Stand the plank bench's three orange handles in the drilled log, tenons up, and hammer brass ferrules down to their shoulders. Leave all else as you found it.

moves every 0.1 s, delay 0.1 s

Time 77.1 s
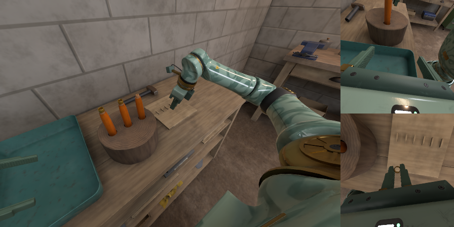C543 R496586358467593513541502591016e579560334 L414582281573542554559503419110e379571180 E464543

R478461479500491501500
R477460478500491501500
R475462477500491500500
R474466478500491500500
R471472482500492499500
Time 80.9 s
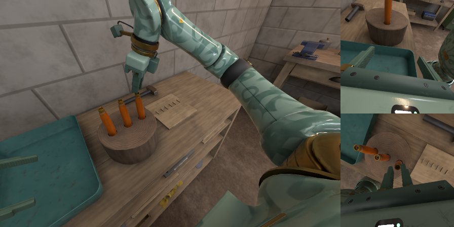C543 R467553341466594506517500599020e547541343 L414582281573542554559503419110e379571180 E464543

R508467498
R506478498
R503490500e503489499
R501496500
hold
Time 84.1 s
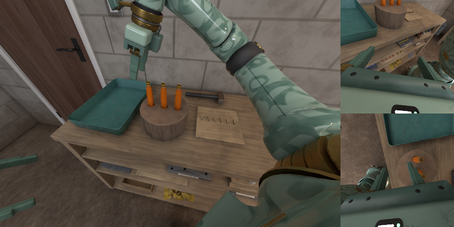C543 R470543341466594506517500599051e548533343 L414581281573542555559504419110e379571179 E464543

B492484524
B495490515
B498496506
hold
hold
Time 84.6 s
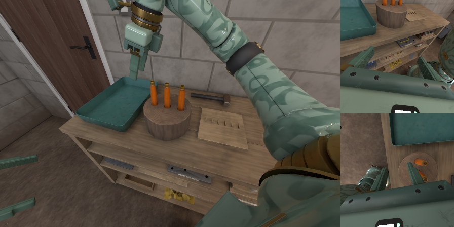C543 R470543341466594506517500599051e548533343 L414582281573542555559503419110e379571180 E464543

hold
hold
E496491
E484468
E468439
E457418
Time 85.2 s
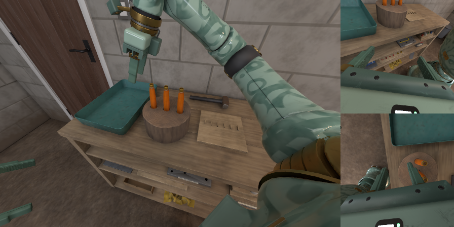C539 R466544339466594505513500599051e544534344 L412583278571542557561503421110e381572175 E462539

E456416
E468437
hold
hold
hold
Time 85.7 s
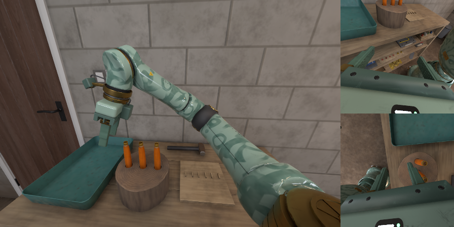C520 R448550331466594499496500600051e524541349 L405590260560542568574503433110e392579154 E452519

hold
hold
hold
R503497494498500500500
R505494487494500500500
R509489476489501501500
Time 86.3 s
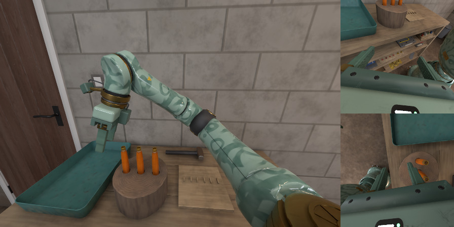C519 R448550328466594495495504600051e523541349 L405590260560542569574503433110e393579154 E452519

R513484468485501501500
R516480464483500501500
R517477462481499501500
R518475462481499501500
R520473464481498501500e486513497
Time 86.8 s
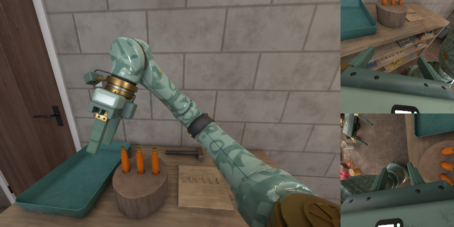C519 R457539310464587467495534594051e521545348 L405590260560542569574503433110e393579154 E452519

R521470466481497501500
R522468469481495501500
R523467472481494501500
R523466475481494501500
R524465479482493501500
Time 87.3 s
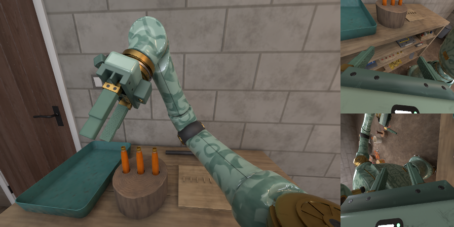C519 R469522294466570437487563577051e512550346 L405590260560542569574503433110e393579154 E452519

R525464483482492501500e475504490
R526464486482491501500e473503488
R526465490483490500500e475500487
R527465493484489500500e477498487
R527466497484489501497e478497487
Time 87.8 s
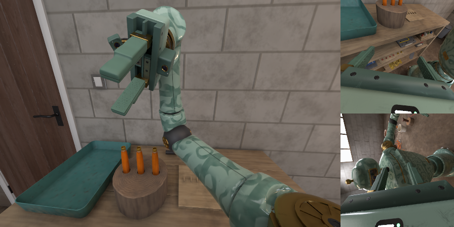C519 R483504289479546414476583550051e500550340 L405590260559542569574504433110e393579154 E452519

R527468501484489501500e479496487
R528469505485488501500e481494487
R529470508486487501493
R528472511487486501493
R528476515487486501500
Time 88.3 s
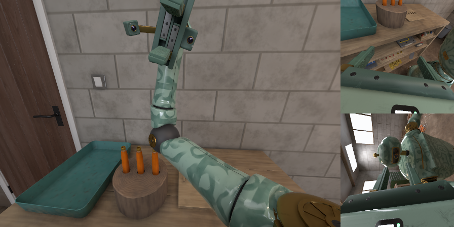C519 R498488292499521402467592520041e491547334 L405590260559542569574504433110e393579154 E452519

R529477518487485501500
R528480521488485502500e488492489
R528483524488485502500e489491490
R528486526489484502500e491493491
R528488529490484502500e493493492
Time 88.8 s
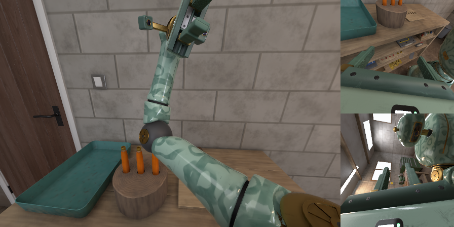C519 R512478305526500403463592490041e486543329 L405590260560542569574503433110e393579154 E452519

R528491531490484502500
R527495533490483502500
R526498535491483503500
R526501535492483504500e495494494
R526504537492482504500e495495494
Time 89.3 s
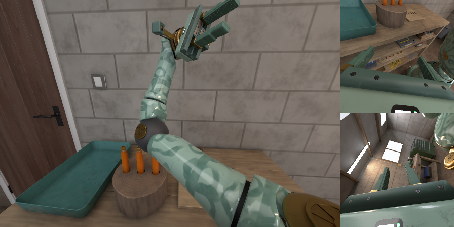C519 R526476323554487417465586464041e483540326 L405590260560542569574503433110e393579153 E452519

R522507535493484503500e496497495
R514505523496490502500e498499497
R506502508
R502499500500499501500
hold
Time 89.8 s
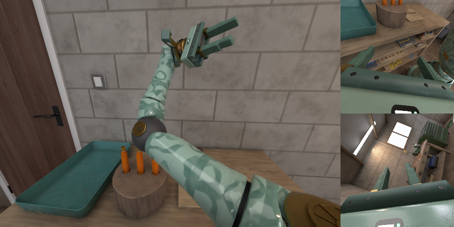C519 R532479334566484427469583453041e483539325 L405590260560542569574503433110e393579154 E452519

R502500501499498500500
R510505515497492502500
R518511530495486504500
R522517539494483505500
R521521540494483506500e496501495
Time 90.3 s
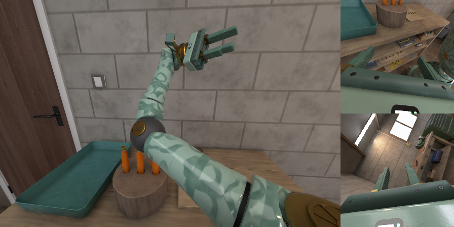C519 R538483344579483441474578443041e482540324 L405590260560542569574503433110e393579154 E452519

R520524541494483507500e496499495
R519526540494483507500
R518529540495482508500
R517532540495482508500
R515534538495483509500
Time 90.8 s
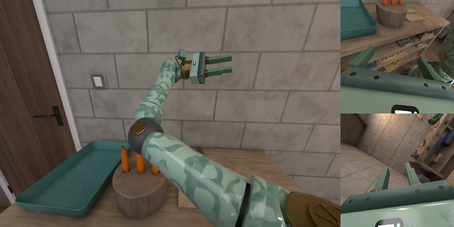C519 R547498366595489469484569429041e481541323 L405590260559542569574503433110e393579154 E452519

R513537537495484509500e497501497
R512540536495484510500
R511542535495484511500
R510544533496484512500
R508545531496485512500
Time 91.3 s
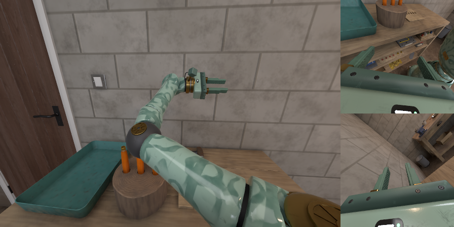C519 R552519385600506497494560420041e480542322 L405590260559542569574503433110e393579153 E452519

R506547530495485512500e498498497
R504547528495486513500
R503548526495486514500
R502549524495487514500
R499550522495488515500
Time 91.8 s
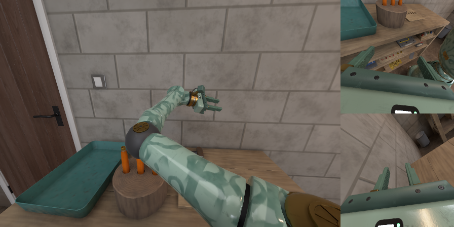C519 R554545400594529520502551414041e480542322 L405590260560542569574503433110e393579154 E452519

R498550520495489515500e504490503
R497548517494490515500
R495548515494490516500
R493547513494491516500
R492546512493492516500
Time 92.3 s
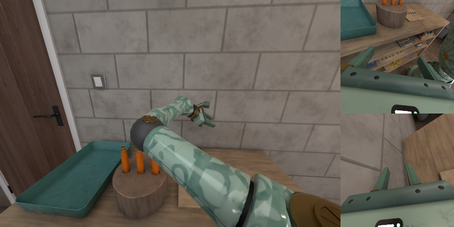C519 R551571409577556530505543410041e483538325 L405590260560542569574503433110e393579154 E452519

R490544510493493517500
R488542508493494517500e517486513
R487540506492495517500
R485538505492496517500
R484535504492498517500
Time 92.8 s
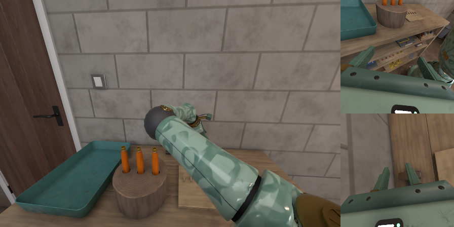C519 R544594413553580527503530405041e492533332 L405590260560542569574503433110e393579154 E452519

R484532503491499517500
R483529502491499517500
R484524502492499515500
R488517501494500511500
R492511500496500508500
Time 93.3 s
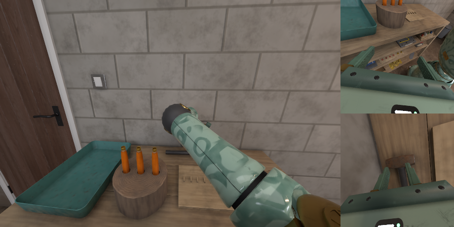C519 R535608414529595514498515401041e503534340 L405590260559542569574503433110e393579153 E452519

hold
hold
hold
R500500500
hold
R498503500
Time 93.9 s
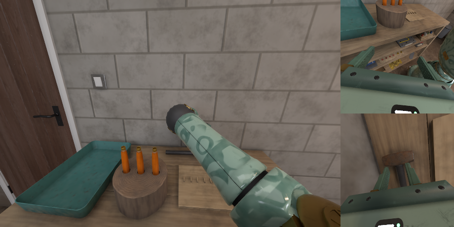C519 R534609414526596512498514401041e504535341 L405590260560542569574503433110e393579154 E452519

R494507500
R489512501500501500500
R486516502
R487518503499501500500
R490518503
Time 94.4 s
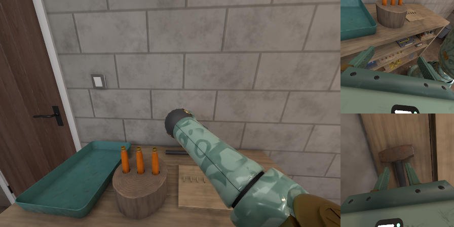C519 R529615415526596512496513401041e503541341 L405590260560542569574503433110e393579154 E452519

R497517502500501500500
R501516502
R503511501
R503507501
R502503500
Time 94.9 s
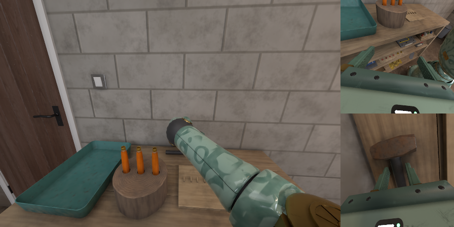C519 R528623416526596511495512401041e505547343 L405590260559542569574503433110e393579153 E452519

R501501500
hold
R500500500500500500460
hold
hold
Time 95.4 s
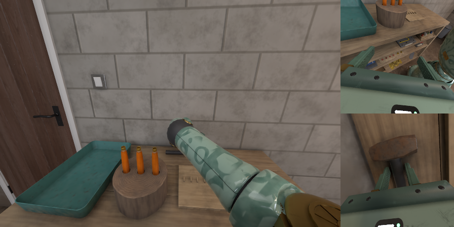C519 R528624416526596511495512401026e505548343 L405590260560542569574503433110e393579154 E452519

hold
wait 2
R500496500e501493499
R500491500
R501483499
R500474498
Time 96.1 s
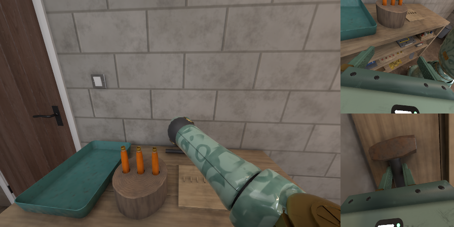C519 R529622416526596511495512401026e505545342 L405590260560542569574503433110e393579153 E452519

R496472493499502501500
R493472489498506503500
R489470482496509506500
R486470477495512508500
R485472475494513509500
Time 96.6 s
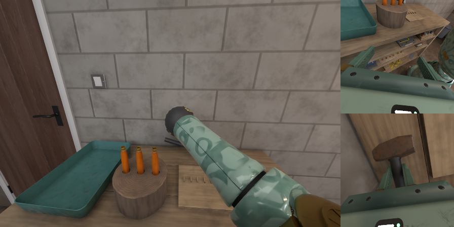C519 R524608409517599502481505402025e503533339 L405590260560542569574503433110e393579153 E452519

R486474475494513509500
R485474476493513510500
R486473476493512511500e505474494
R487473477493512511500e508474494
R487472478492512511500
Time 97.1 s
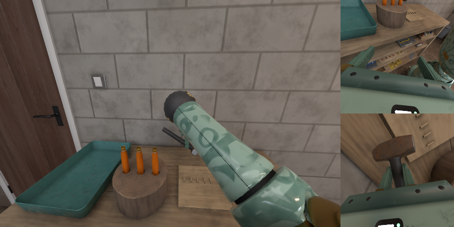C519 R516596397496599488460488409025e504521336 L405590260560542569574503433110e393579153 E452519

R487473479492512511500
R487471481492511512500
R489471481492511512500
R489472482491511512500
R488472482491510512500
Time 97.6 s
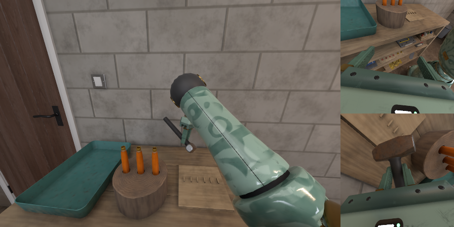C519 R510583387471593477447465423025e509511333 L405589260560542569574503433110e393579153 E452519

R488472483490510512500
R488472483490510513500e517483496
R488473484490509513500e517484496
R488473485489508513500e515487496
R487473486488509512500e514489497
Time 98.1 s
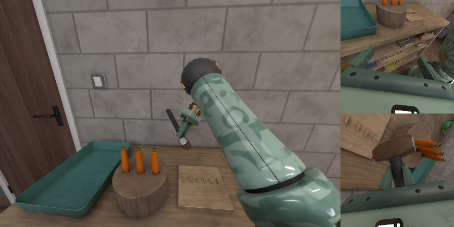C519 R504570379447579469446440440025e516503330 L405590260560542569574503433110e393579153 E452519

R485474487488509512500e513490496
R485475486488508513500e512491496
R485477486488507513500e511492497
R484478487487507512500e509493497
R482479487486507512500e507495497
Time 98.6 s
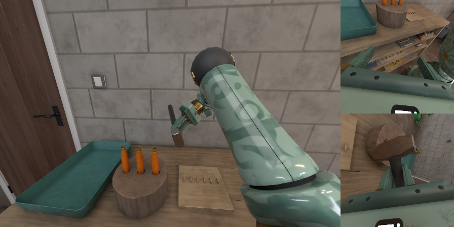C519 R496559372427558463454419463025e521498328 L405590260559542569574503433110e393579153 E452519

R481481487486507512500e505496498
R479483487485507511500e502497498
R479485487485506511500
R478488487486505510500
R478490489487504509500
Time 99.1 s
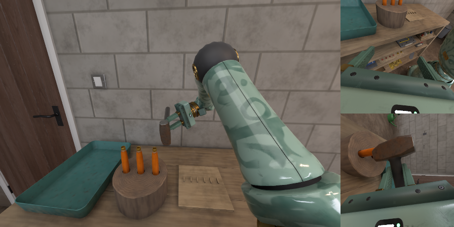C519 R486552365414534461468406490025e520497326 L405590260560542569574503433110e393579153 E452519

R483492491489503506500
R490494494493502504500
R496496497496501503500
hold
R501497499
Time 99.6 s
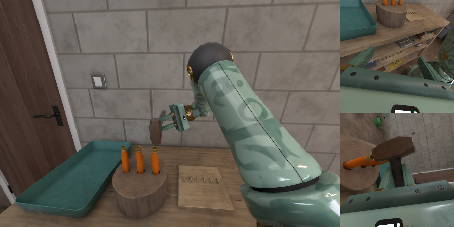C519 R480551363411524461473404501025e518497326 L405590260560542569574503433110e393579153 E452519

hold
R501490497496500502500
R504457490481501510500
R506439486472501516500
R499515500498500505500e505513515
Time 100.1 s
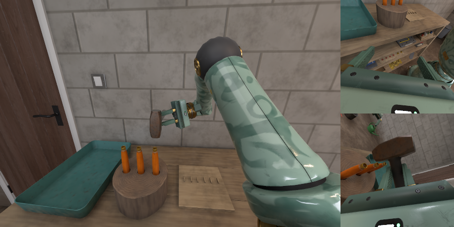C519 R481537360409505459485404523025e525493324 L405590260560542569574503433110e393579153 E452519

R490593516525500492500e469543530
R496525506504500499500e495511509
R509421485475500510500e533467479
R506473490496500502500e507489493
R495574508523499490500e468535521
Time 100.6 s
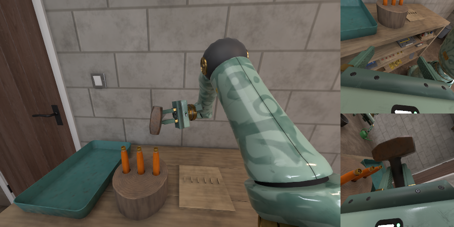C519 R480543362409506460486403518025e523496329 L405589261559542569574504433110e392580156 E452519

R494527509504499497500e492512508
R507424490476500510500e532468479
R507473490496500503500e507490494
R498571505524499490500e468534521
R496524507504500497500e492511508
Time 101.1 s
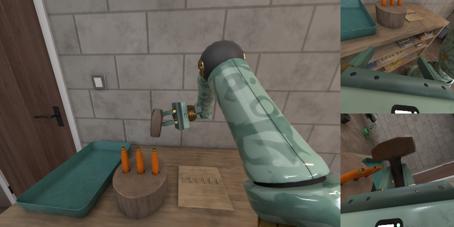C519 R478556364410516461481402505025e517502333 L405589260559542569574504433110e391580155 E452519

R504427491475500509500e531469480
R505473491494500503500e509491495
R498570505524499491500e468535521
R497524506504500498500e493512509
R505427491474500509500e532469480
